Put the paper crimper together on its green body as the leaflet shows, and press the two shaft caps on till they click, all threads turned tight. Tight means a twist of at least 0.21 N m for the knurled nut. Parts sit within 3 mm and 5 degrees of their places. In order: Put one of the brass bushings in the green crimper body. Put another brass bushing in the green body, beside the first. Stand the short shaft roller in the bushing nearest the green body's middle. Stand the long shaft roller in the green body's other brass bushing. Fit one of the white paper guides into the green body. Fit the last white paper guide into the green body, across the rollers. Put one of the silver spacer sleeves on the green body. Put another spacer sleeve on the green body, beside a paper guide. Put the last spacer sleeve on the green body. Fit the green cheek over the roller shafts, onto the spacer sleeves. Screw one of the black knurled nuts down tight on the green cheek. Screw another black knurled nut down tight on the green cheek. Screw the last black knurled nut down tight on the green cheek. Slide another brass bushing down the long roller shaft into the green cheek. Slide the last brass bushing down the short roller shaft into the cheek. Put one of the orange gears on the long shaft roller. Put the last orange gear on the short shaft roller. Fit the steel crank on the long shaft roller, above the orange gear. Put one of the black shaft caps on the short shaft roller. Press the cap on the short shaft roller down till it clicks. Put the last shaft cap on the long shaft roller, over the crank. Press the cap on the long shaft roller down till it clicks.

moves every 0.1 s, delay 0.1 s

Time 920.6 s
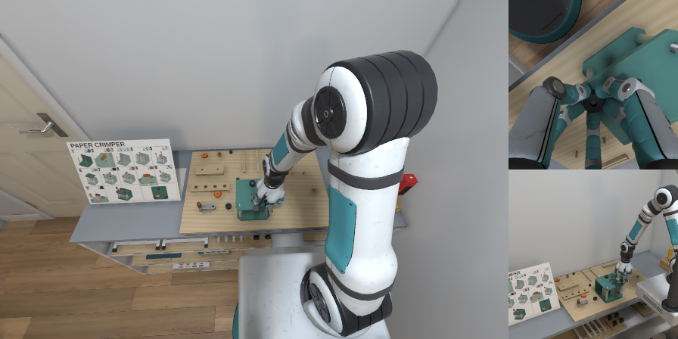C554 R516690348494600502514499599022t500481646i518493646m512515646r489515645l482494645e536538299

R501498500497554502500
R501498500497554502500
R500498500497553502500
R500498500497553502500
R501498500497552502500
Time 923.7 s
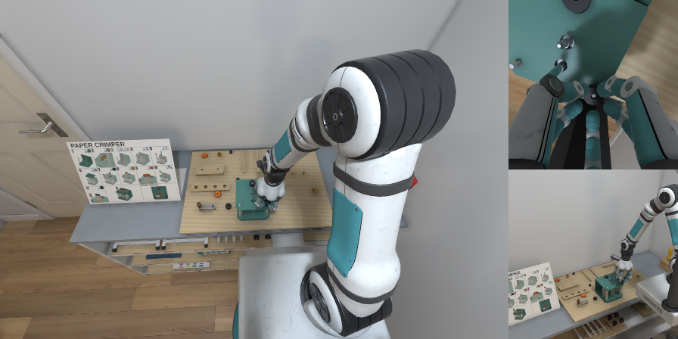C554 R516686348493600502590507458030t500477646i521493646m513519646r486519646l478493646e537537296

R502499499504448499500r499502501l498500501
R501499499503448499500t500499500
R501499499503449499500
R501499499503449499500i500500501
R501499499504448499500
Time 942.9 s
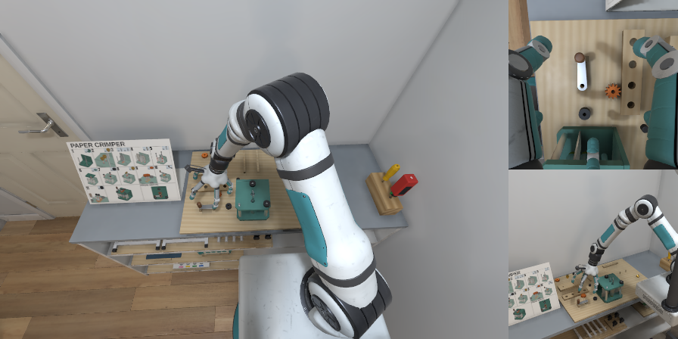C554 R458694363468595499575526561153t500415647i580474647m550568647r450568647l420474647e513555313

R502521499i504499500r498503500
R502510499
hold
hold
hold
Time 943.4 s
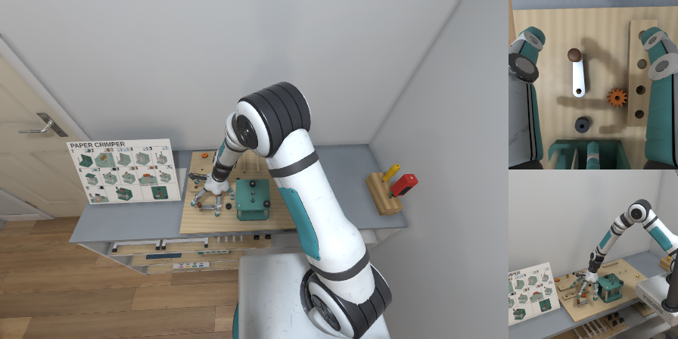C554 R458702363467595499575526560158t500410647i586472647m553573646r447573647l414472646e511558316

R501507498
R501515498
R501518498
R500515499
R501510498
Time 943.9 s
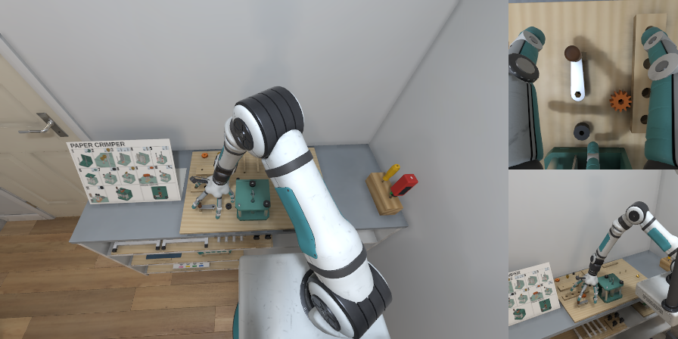C554 R458709362467595499575526560158t500410647i586472647m553573646r447573647l414472646e509563319

R500505497
R498501495
R495499492
R493499491
R493499491
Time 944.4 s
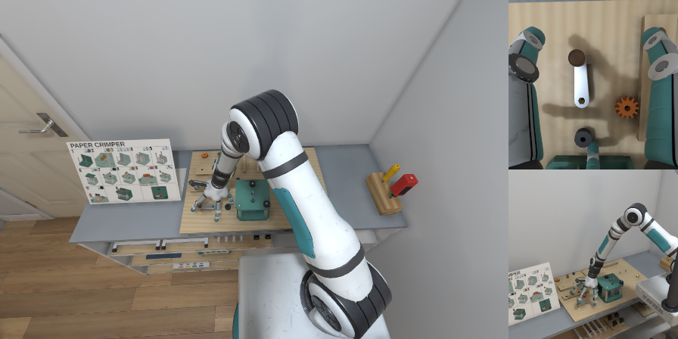C554 R456711360467595499575526560158t500410647i586472647m553573646r447573647l414472646e508564319

R494499491
R494499491
R494499491
R494498492
hold
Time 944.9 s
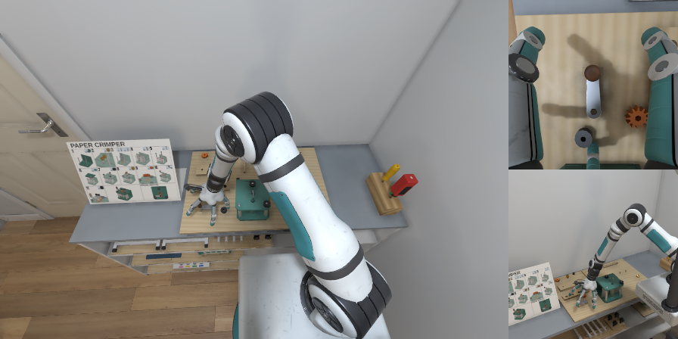C554 R452711356468595499575526560158t500410647i586472647m553573646r447573647l414472646e505563316

R501497499
R503497501
hold
hold
hold
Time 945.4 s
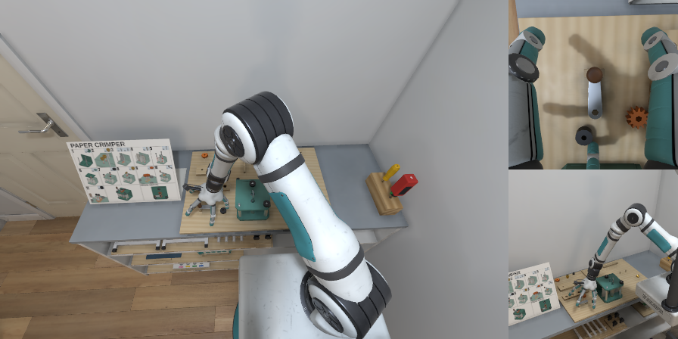C554 R452710356467595499575526560158t500410647i586472647m553573646r447573647l414472646e505563316

R501493499t500504500i497501500m498497500r502497500l504501500
R501486499501498500500t500507500i493502500m496494500r504494500l507502500
R503480498503492499500t500510500i491503500m495492500r506492500l509503500
R506478497505485497500t500510500i490503500m494492500r506492500l510503500
R508481498507476496500t500509500i490503500m494492500r506492500l510503500
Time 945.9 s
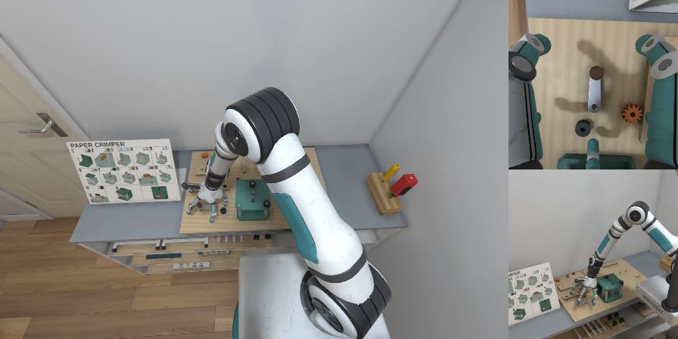C554 R453704355469595500570524567146t500419647i577475647m548566647r452565647l423475647e507559314

R510486497509469495500t500506500i490503500m494491500r506492500l510503500
R511490497510465494500t500505500i490503500m494491500r506491500l510503500
R511492496509464494500t500505500i490503500m493491500r506491500l511503500
R511495496508464494500t500507500i489503500m493491500r506491500l511504500
R511496496508464494500t500508500i489504500m493491500r507491500l511504500
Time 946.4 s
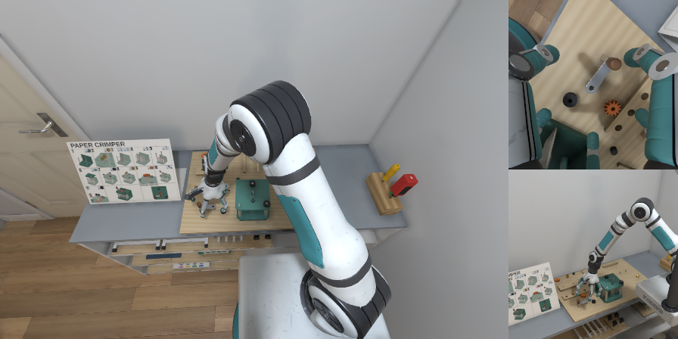C554 R458698354479598499520505598118t500430647i562480647m538552647r461552647l439480647e509554309

R510497496507463494500t500508500i489504500m493491500r507491500l511504500
R510498496506463494500t500508500i489504500m493491500r507491500l511504500
R511500497505464494500t500509500i489503500m493490500r507491500l511503500
R511502497504464494500t500509500i489503500m493490500r507491500l511503500
R511504496503464493500t500509500i489504500m493490500r507491500l511503500
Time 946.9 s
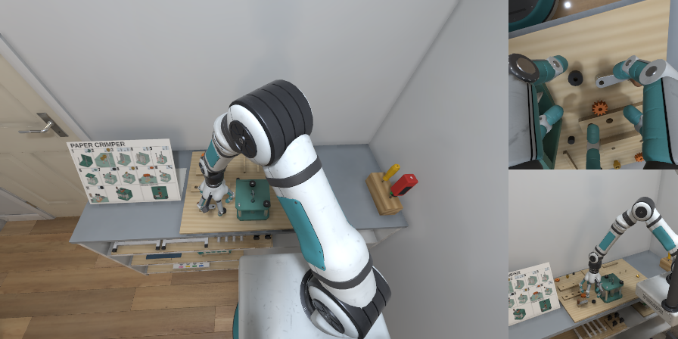C554 R464698353490599500453495588086t500443647i546485647m528539647r472539647l455485647e509553308

R511506496502465493500t500509500i489504500m493490500r507490500l512504500
R509510497502469495500t500510500i489504500m493490500r507490500l512504500
R508514497501475496500t500511500i489504500m493491500r507490500l512504500
R505515498500486498500t500511500i494502500m497495500r504495500l505502500
R502513499t500511499i494502499m497496499r504495499l505502499
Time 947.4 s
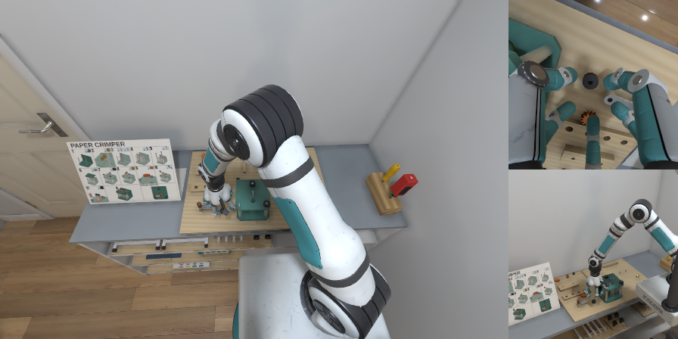C554 R468704351500600500413500549053t500459647i530491647m518525647r482525647l472491647e507555309

R501507499t500511499
R502502499501500500500t500501499
Rt500504499i491503497m495492497r505493497l508503497
R501499499500500500500t500509497i484505493m490486493r510486493l516505493
Rt500515494i478507488m486481488r513481488l522507488
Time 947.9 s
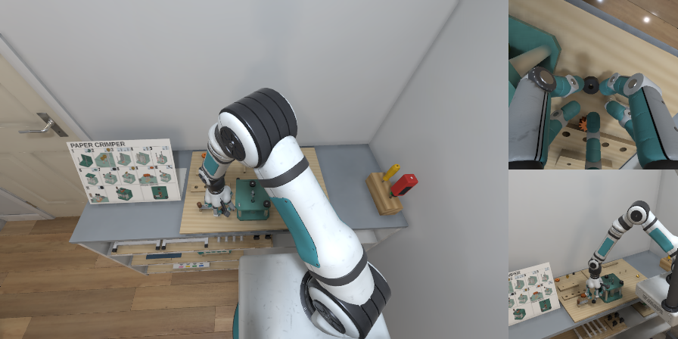C554 R469707351500600500412500548035t500470645i522493645m514519645r487519645l478493645e505558310

R501501500t500513494
R501509502t500496503i514496506m508512506r492512506l486496506
R502519503500501500500t500491506m510514508l482496509
R502525502
R501523501i507498503
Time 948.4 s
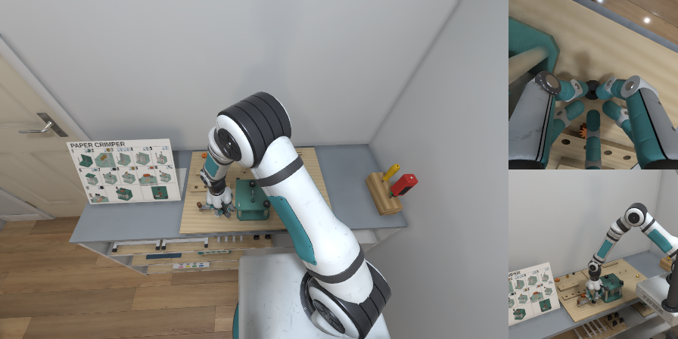C554 R469713353500600500412500548031t500475646i521493645m513518645r487518645l479493645e504561313

R501514499
hold
hold
hold
Rt500502500i498500500m499499500r500499500l501501500
Rt500505500i495501500m497496500r502496500l505502500
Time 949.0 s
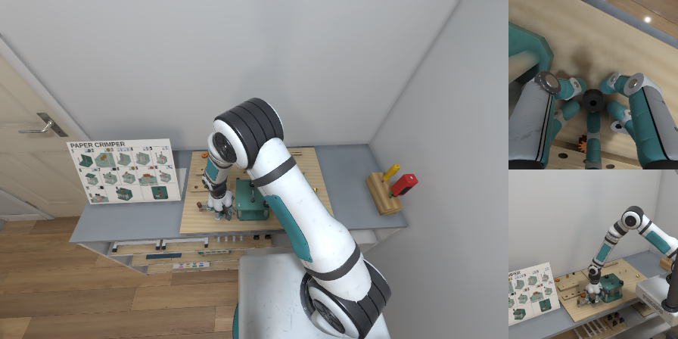C554 R469718353500600500412500548037t500473647i525492647m515521647r485522646l475492647e501566316

Rt500505500
Rt500505500i495502500m497496500r503496500l505502500
Rt500505500i495502500m497496500r503496500l505502500
Rt500505500i495502500m497496500r503496500
Rt500503498i495501497m497496497r502497498l505501497
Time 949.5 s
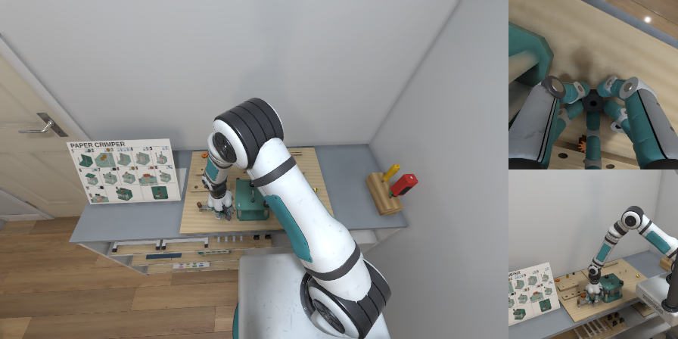C554 R469718353500600500412500548026t500480647i520494647m512517647r488517647l480494647e501566316

Rt500509495i487504492m492488492r508490493l514504492
Rt500515491i479507486m488482486r512483487l521506486
Rt500516491i478507486m487481486r513482487l522507486
Rt500516491l522507486
Ri478508486
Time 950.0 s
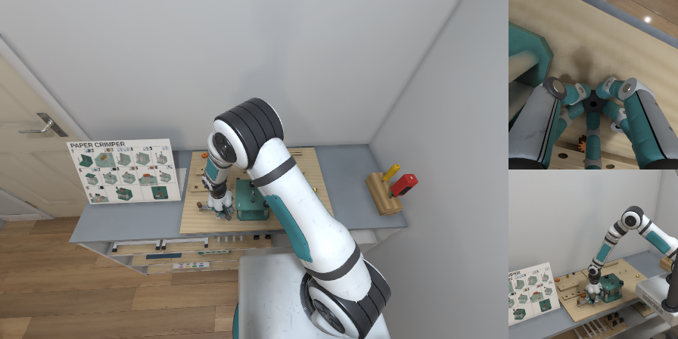C554 R469718353500600500412500548022t500481646i518494646m511516646r489515645l482494646e501566316

hold
R501497500
R501488500
R502475499500499501500
R504459498500493501500
R507448497500483500500
R513450496500469500500
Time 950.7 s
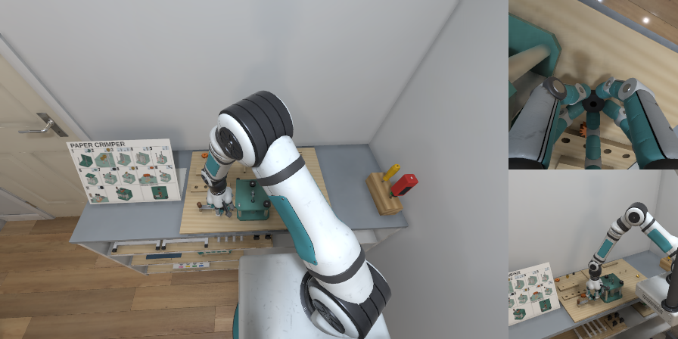C554 R470705352499600500409499541022t500481646i518494646m511516646r489515645l482494646e508555309

R518457494500457500500
R519465493500451499500
R519472493500450499500
R519478494500450500500
R520481494500450500500
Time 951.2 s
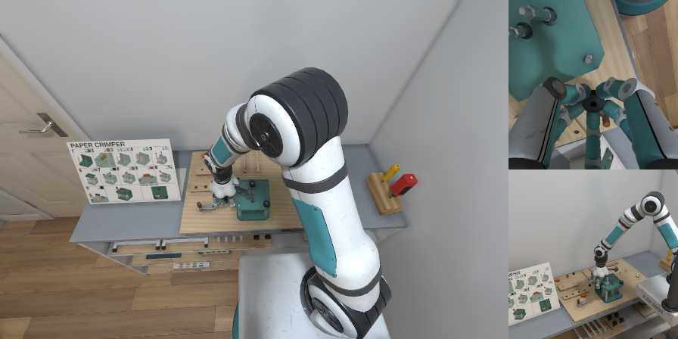C554 R478687350500600500405500470022t500481646i518494646m511516646r489515645l482494646e518544300

R520485493500450500500
R520491493500451499500
R518498494500454499500
R513508495500467500500
R507516497500482500500
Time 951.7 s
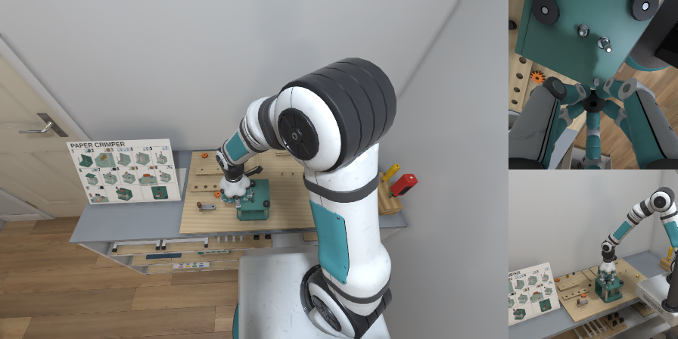C554 R487681347500600500465500406022t500481646i518494646m511516646r489515645l482494646e525539295

R504512498500493500500m488480487r512484488
R501504499
R501499499501500500500
hold
hold
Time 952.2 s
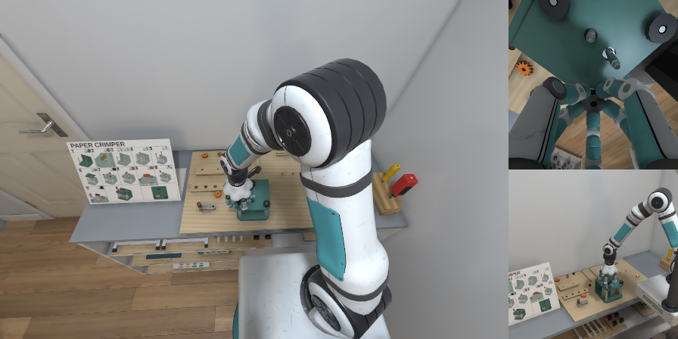C554 R489685346500600500481500402022t500481646i518494646m511516646r489515645l482494646e524540297

hold
R500500499
R499501499
R499503499
R500504499
R501505499
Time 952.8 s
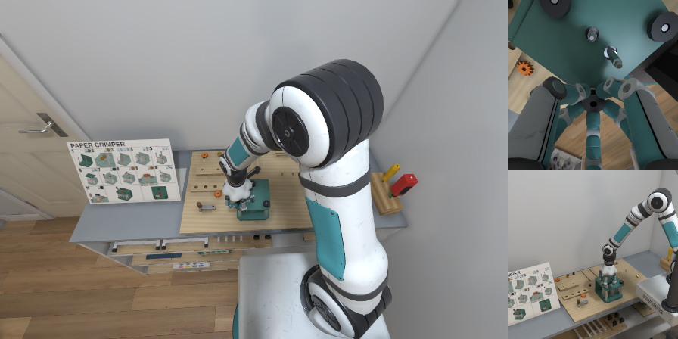C554 R489687346500600500481500402022t500481646i518494646m511516646r489515645l482494646e523541298

R501505499
R501505499
R501504499
R501502499
hold
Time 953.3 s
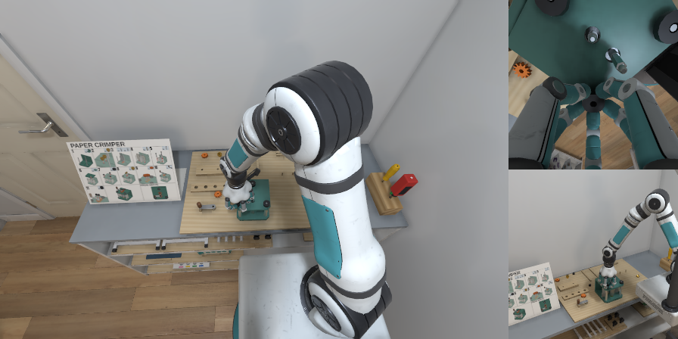C554 R488689346500600500481500402022t500481646i518494646m511516646r489515645l482494646e522542299

hold
R501499498501515498500
R501499498502531496500
R500500498503538495500
R501500498503544497500t500516490i478510486m488480486l521506487
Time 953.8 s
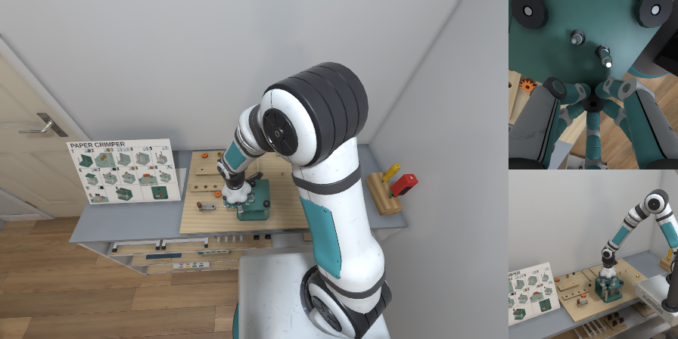C554 R488689346505600502447505415022t500481646i518493646m511515646r489515645l482494646e520542299

R501499498503549500500
R501499498503551501500
R501499499503552501500t500517490i478510485m488481487r511485490
R501499499503553501500
R501499499504554501500
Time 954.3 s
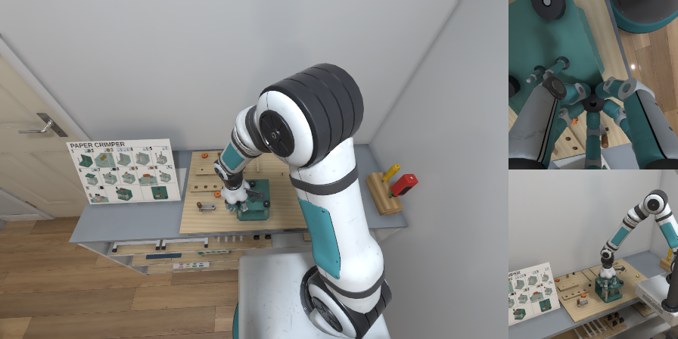C554 R488689346506600502402506483022t500481646i518493646m511515646r489515645l482494646e520543299

R501499499504553501500
R501499499503552501500
R501499499503552501500
R501499499504552501500
R501499499504551501500
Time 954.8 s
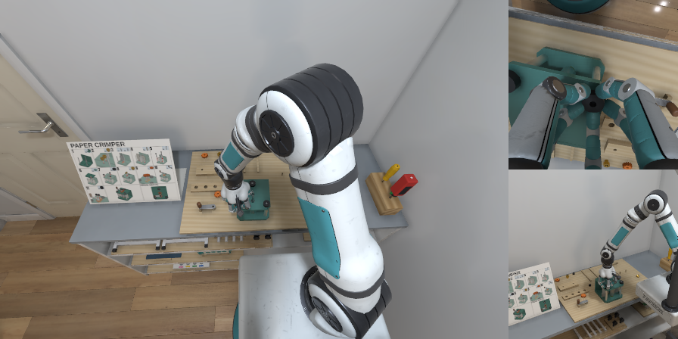C554 R488689346506600502439502579022t500481646i518494646m511515646r489515646l482494646e520543299

R501499499504552501500i479509486r512484488l522505486
R501499499503553501500
R501499499503553501500
R501499499504552501500
R501499499504551501500
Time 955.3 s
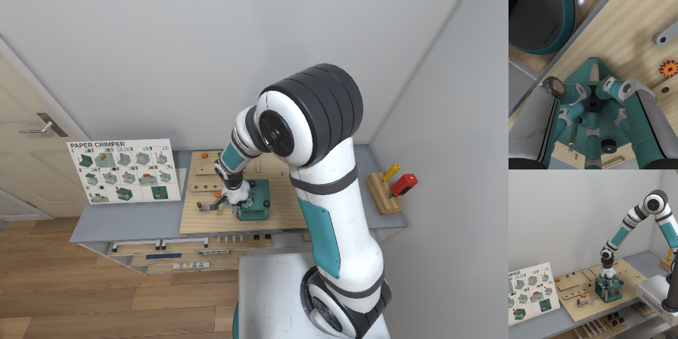C554 R488690346506600502531496595022t500482645i518494645m511516646r488515646l482494646e520543299

R502499499504551501500
R502499499503552501500
R502499499503552501500
R502499499504551501500i479509487m488479485r512483488l522506487
R502499499504551501500
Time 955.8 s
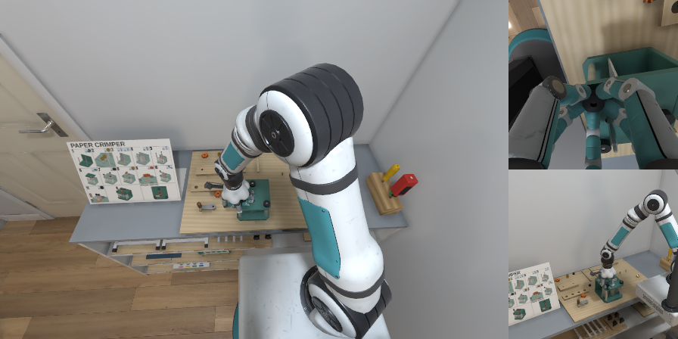C554 R489690346506600502592493538022t500482645i518494646m511516646r489515646l482494646e520543299

R502499499503551501500
R502499499503552501500
R502499499503548501500
R502499499503530500500
hold
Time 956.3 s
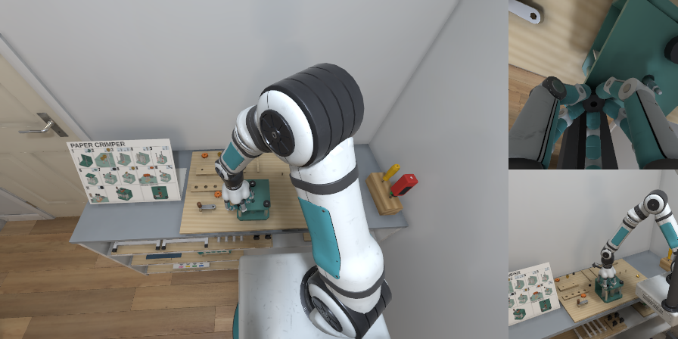C554 R488690346506600502587496451022t500482645i518494646m511516646r489515646l483494646e520543299

hold
R502499499500500500500
hold
hold
Rt500512494i483507490m490484489r509487492l516504491
R502497499500497499500t500504498i494503497m496494497r503495497l506502497
